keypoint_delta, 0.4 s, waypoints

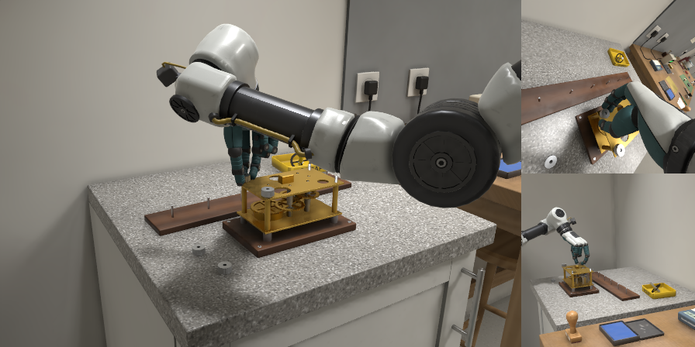R -26 252 735, 0 100 -1, 33 1 94, 22, tips 15 28 125, 24 65 126, 7 65 126, -11 43 56, -22 42 51. Base. Camera 1227, 0 32 95, 100 0 0

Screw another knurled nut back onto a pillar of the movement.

R501500501541501504459501499t500499500i500500500m500500500r500498506l500500503 B500500500
